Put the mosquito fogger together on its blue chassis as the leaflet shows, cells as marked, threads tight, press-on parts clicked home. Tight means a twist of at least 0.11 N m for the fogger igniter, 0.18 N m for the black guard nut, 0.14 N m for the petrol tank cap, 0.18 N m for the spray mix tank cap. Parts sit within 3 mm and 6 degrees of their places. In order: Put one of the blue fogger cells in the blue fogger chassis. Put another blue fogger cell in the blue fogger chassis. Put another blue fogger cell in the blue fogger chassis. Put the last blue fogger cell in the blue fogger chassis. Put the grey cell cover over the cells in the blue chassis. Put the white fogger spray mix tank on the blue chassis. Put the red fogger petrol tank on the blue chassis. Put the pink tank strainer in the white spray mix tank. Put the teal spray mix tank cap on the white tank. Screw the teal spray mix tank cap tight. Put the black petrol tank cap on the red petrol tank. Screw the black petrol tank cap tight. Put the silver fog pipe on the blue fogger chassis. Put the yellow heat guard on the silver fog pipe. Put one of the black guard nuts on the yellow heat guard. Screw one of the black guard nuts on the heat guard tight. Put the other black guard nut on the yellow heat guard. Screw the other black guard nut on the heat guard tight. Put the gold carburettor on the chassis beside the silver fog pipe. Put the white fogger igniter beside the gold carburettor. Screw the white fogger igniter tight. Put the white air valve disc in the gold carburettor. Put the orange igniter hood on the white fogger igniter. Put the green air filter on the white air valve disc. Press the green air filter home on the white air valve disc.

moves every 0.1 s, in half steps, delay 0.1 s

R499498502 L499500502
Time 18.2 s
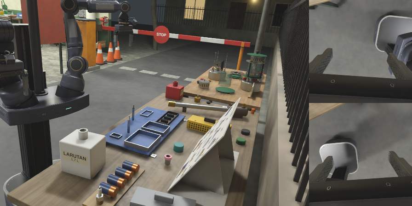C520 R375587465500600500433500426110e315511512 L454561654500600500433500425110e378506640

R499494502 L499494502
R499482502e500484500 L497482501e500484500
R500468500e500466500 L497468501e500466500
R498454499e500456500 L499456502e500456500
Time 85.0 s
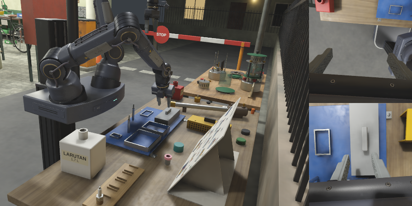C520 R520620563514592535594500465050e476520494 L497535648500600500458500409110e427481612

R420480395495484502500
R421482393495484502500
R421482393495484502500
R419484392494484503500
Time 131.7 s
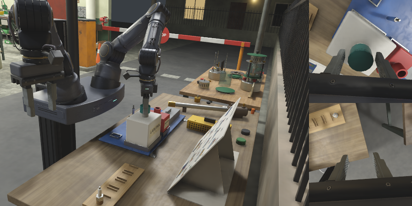C520 R434569399500600500443500418048e400488467 L498606506500600500482500598060e505508573

L498498504500380500500
L499498502500384500500
L499500502500382500500
L499498502500382500500
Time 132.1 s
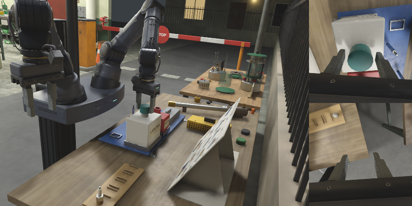C520 R434569399500600500443500418048e400488467 L498606506500600500418500557060e498502570

L500498504500380500500
L499498502500384500500
L498500504500382500500
L499498502500380500500e471486482
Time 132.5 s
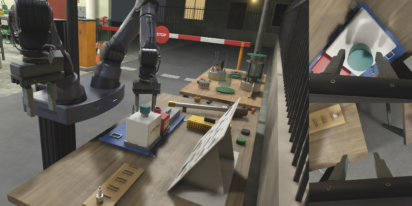C520 R434569399500600500443500418048e400488467 L498606506500600500407500464060e491498567

L498498504500382500500
L499498502500382500500
L498500504500382500500
L499500502500382500500
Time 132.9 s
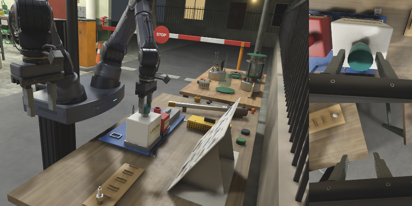C520 R434569399500600500443500418048e400488467 L498606506500600500467500405060e484495563

L501500503500382500500
L501498503501384498500
L498498504501382498500
L498498504498382499500
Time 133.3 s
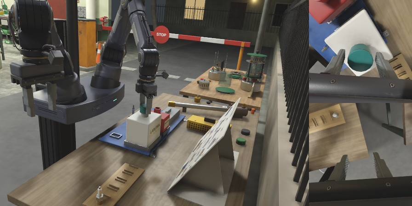C520 R434569399500600500443500418048e400488467 L498606506500600501552501414060e475494558

L498498504498382499500
L499498502500382500500
L499500502500382500500
L501500503500380500500e461508475
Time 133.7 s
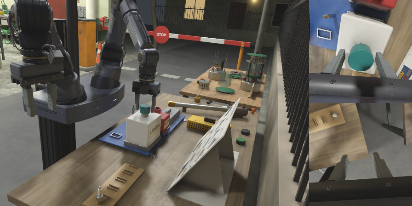C520 R434569399500600500443500418048e400488467 L498606506500600500599500484060e465493553

L500500504500382500500e443516466
L500500504500380500500e410534444
L497498501501410498491e412538445
L498496499499454497500
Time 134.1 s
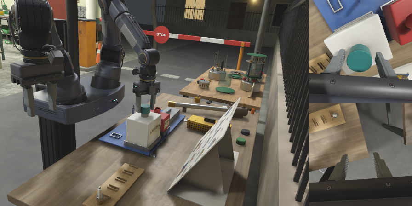C520 R434569399500600500443500418048e400488467 L498607506500600500576500565060e452497545

hold
L502500505499500502491
hold
L498500504500500500491
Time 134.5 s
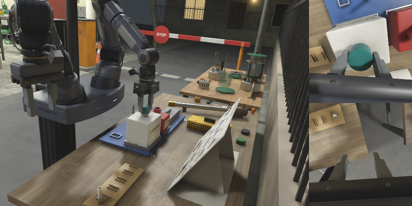C520 R434569399500600500443500418048e400488467 L498606506500600500569500573046e446500541

hold
L498498504500500500491
L498500504500526500500e491506491
L498500504500572500500
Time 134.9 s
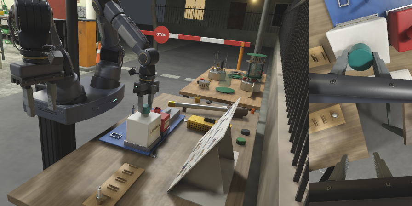C520 R434569399500600500443500418048e400488467 L498606506500600500570500571045e447500541

L498500504500604500500
L499500502500616500500e535484523
L499500502500620500500
L499500502500620500500
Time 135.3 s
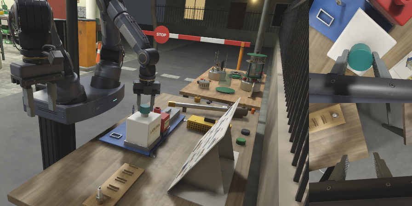C520 R434569399500600500443500418048e400488467 L498606506500600500600500504045e451498544

L499500502500618500500
L498500504500616500500
L499500502500618500500
L499500502500616500500
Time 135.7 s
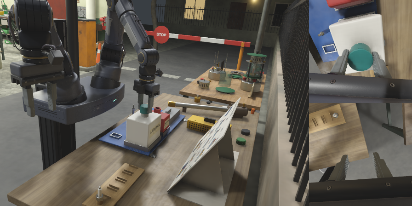C520 R434569399500600500443500418048e400488467 L498606506500600500568500427045e460495550

L499500502500618500500
L498500504500616500500
L499500502500618500500
L499500502499618502500
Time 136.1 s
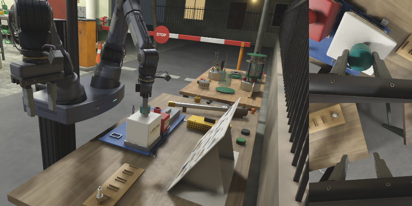C520 R434569399500600500443500418048e400488467 L498607506500600500489500401045e469493555

L499500502499616502500
L499500502500618500500
L499500502500620500500
L499500502499616502500
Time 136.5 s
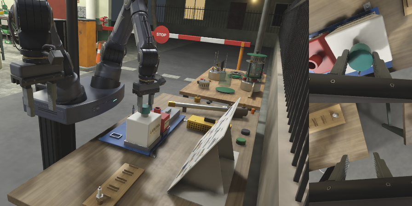C520 R434569399500600500443500418048e400488467 L498607506500600500423500436045e478494560

L499500502499616502500
L499500502500618500500
L498500504500616500500
L498500504500616500500
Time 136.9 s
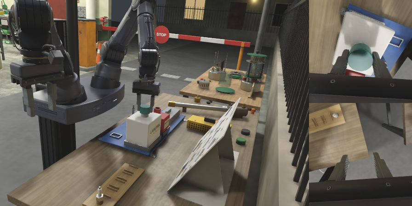C520 R434569399500600500443500418048e400488467 L498607506500600500404500526045e487497564

L498500504500618500500
L499500502500620500500
L499500502500618500500
L498500504500618500500
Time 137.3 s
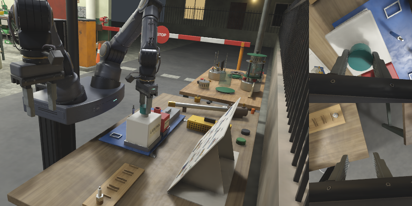C520 R434569399500600500443500418048e400488467 L498607506500600500458500591045e495500568

L498500504500618500500
L498500504500616500500
L499500502500618500500
L499500502500616500500
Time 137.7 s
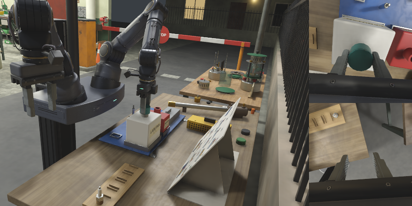C520 R434569399500600500443500418048e400488467 L498607506500600500532500595045e502505572

L499500502500616500500
L498500504500616500500
L498498504500590500500
L496500503500552500500
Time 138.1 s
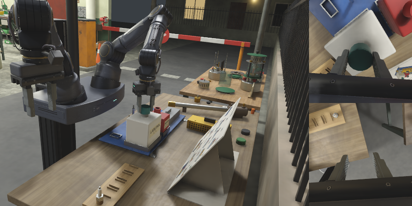C520 R434569399500600500443500418048e400488467 L498607506500600500595500532045e508511574

hold
hold
L499498502500506500515
hold
hold
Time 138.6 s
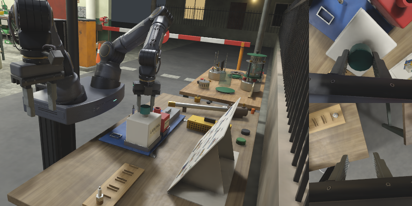C520 R434569399500600500443500418048e400488467 L498607506500600500598500521045e509512574

hold
hold
L498500504
hold
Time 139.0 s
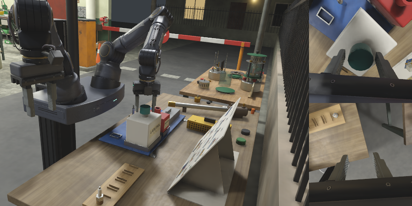C520 R434569399500600500443500418048e400488467 L498607506500600500598500519060e509512574

hold
hold
L499468502
L499440502
L498428504e490478524
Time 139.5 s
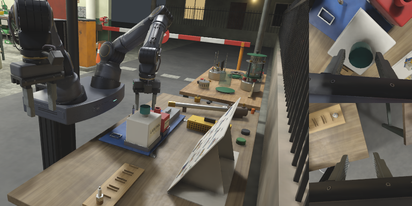C520 R434569399500600500443500418048e400488467 L498605506500600501598500519060e509511575

L498436504
L501464503
L501488503
hold
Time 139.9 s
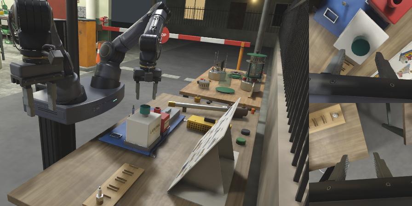C520 R434569399500600500443500418048e400488467 L498593506500600500598500519060e507507579

hold
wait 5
B500503498
B498511493
B496522485
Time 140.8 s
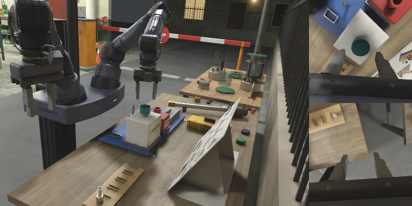C520 R433569400500600500442500418048e400488467 L498593506500600501598500518060e507507579

B494534477
B493545470
B492553465
B492559461
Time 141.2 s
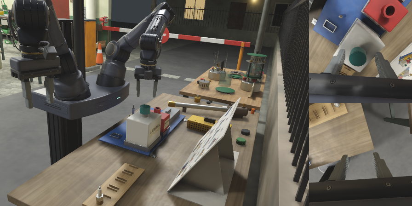C520 R427569412500600500438500422048e397488482 L498593514500600501599500512060e512507587

L499500502 B492563458
B491567455
B491565457
B491562458
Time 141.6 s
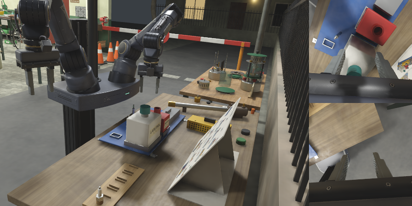C520 R417569440500600500427500431048e397488509 L501593531500600500600500498060e523507599

B492558461
B493551465
B494543471
B495532478
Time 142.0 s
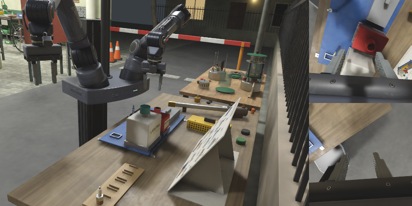C520 R411569462500600500420500440048e399488534 L505593544500600500599500487060e535507609

B497520487
B498509494
hold
hold
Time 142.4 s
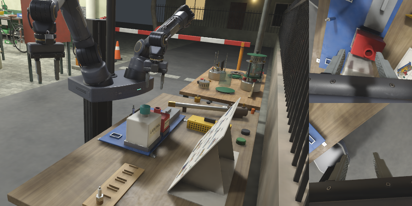C520 R410569470500600500418500443048e400488544 L506593548500600500599500484060e540507613

hold
hold
hold
hold
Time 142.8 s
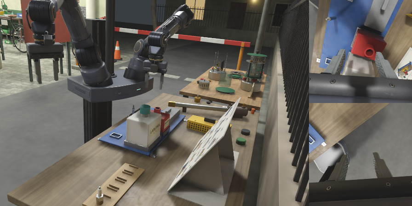C520 R409569469500600500418500443048e400488544 L506593548500600501599500484060e539507613

hold
L533510506503470499510
L567522510506436501500
L593530512508412502500
L608536514510396503500
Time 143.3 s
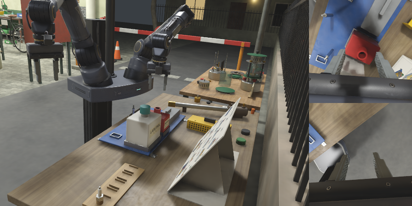C520 R409569469500600500418500443048e400488544 L512595549500600503600500506060e541507614

L610538515509392505500
L612540514508390506500
L611538513507392508500
L610538510506392510500
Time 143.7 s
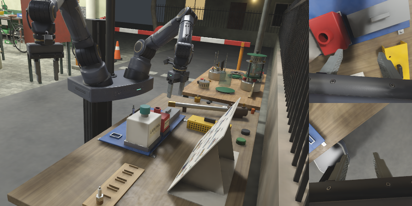C520 R410569469500600500418500443048e400488544 L536603551492599507566501575070e546511617

L614538510503388511500
L611538508502392510500
L612536507498392508500
L612538507495392509500
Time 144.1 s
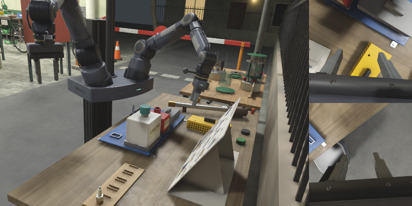C520 R410569469500600500418500443048e400488544 L560612552481598499491500600070e553517620

L614538506494392508500
L614538506494394508500
L617536505490392506500
L617536505489392503500
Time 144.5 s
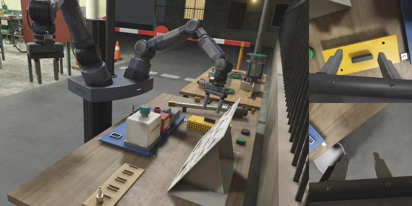C520 R410569470500600500418500443048e400488544 L584620553483596480422500563070e559525624

L622536508490390502500
L622538508489390499500
L621538509488392496500
L621536511489392494500
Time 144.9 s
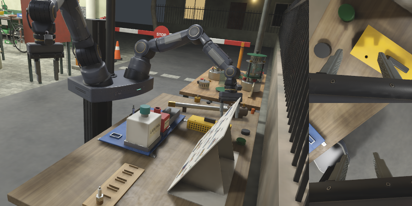C520 R410569470500600500418500443048e400488545 L607627554500595467400499498070e562532622

L603528511492410494500
L578520507494430495500
L540510505497462496500
L511502501
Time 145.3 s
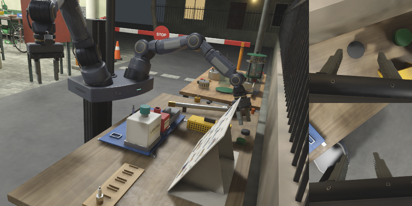C520 R410569470500600500418500443048e400488545 L632635556528592472430499429070e561542613

hold
hold
L499498502498500499500
hold
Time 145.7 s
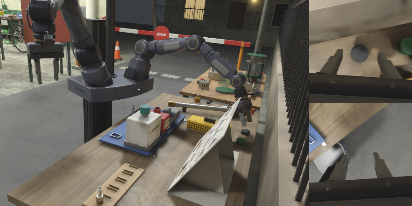C520 R410569470500600500418500443048e400488545 L634635556530591473434500425070e561543612

L499518502500500500500
L500550500
L502564501
L499554502
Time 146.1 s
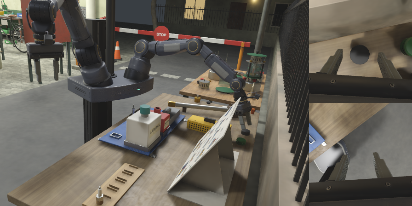C520 R409569470500600500418500443048e400488545 L634640556530591473434500425070e561547612

L499530502498500499491
L499512502
L499502502
hold
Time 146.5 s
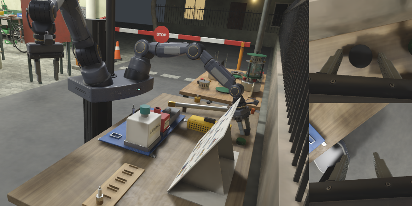C520 R410569470500600500418500443048e400488545 L634648556530591472434499425064e562553611

L499498502500500500491
hold
L499498502500500500491
hold
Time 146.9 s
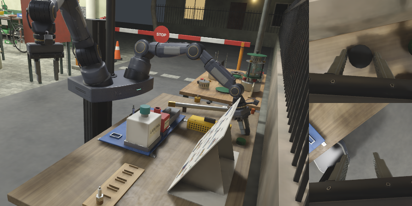C520 R410569470500600500418500443048e400488545 L634648556530591473434499425046e562553611

L499498502500500500491
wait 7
L497498501
hold
hold
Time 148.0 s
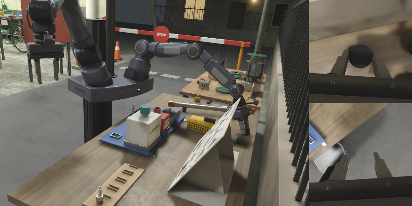C520 R410569470500600500418500443048e400488545 L634648556530591473434500425045e562553611

hold
L497464501
L493428501500502500500
L479394498500504500500
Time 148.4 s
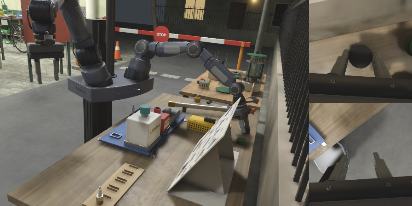C520 R410569470500600500418500443048e400488545 L634646556530591473434499425045e562551611

L457382496500506500500
L433380490500506500500
L412398488502506501500
L393418485502506501500
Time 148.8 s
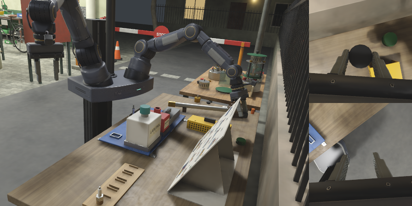C520 R410569470500600500418500443048e400488545 L624620554530591471431500428045e556528614

L379434482500506500500
L370452481500506500500
L367468482500506500500
L363480480501508503500
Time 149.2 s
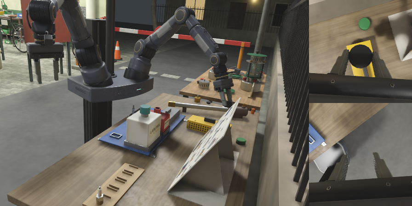C520 R409569470500600500418500443048e400488544 L598608550529591470428500431045e541508614

L362486480501508503500
L363492480500506500500
L365498481500506500500
L361498481500506500500
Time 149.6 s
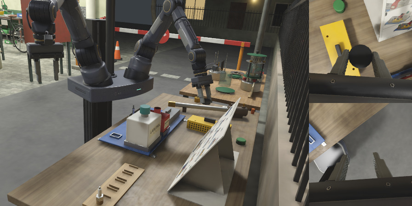C520 R410569469500600500418500443048e400488544 L569605546527591469424500435045e525498611

L367498482500506500500
L362500480500506500500
L366500480500506500500
L365500481499506502500
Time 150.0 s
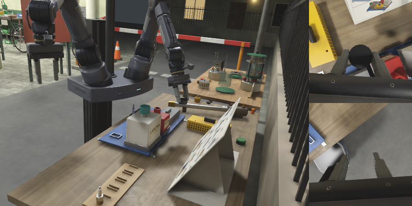C520 R409569469500600500418500443048e400488544 L539605541526591468422500438045e505493607

L375498484499506502500
L396502486500506500500
L430506491500504500500
L465504498
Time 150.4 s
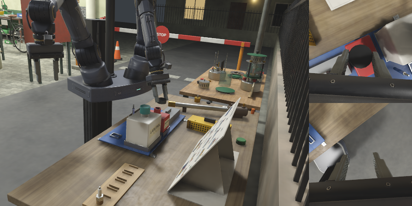C520 R409569469500600500418500443048e400488544 L515606538524591467419500441045e485492605

hold
hold
hold
hold
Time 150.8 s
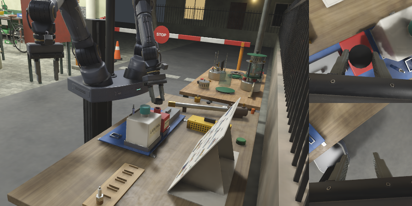C520 R410569469500600500418500443048e400488544 L513606537524591466419500441045e482493605

hold
L501520498511500508500
L502538496521500516500
L504532497516500513500
L502514501
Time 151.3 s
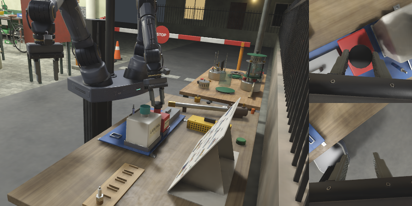C520 R409569470500600500418500443048e400488544 L513610537519595474419500441045e488495601

L497504505
L496502507
L497502505
L497502505
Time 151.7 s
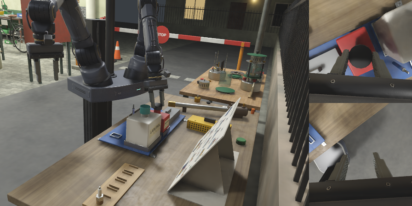C520 R409569470500600500418500443048e400488545 L513613537517596476419499441045e490496599

L497502505493500496500
L500504504487500491500
L500504504487500491500
L501506503490500493500
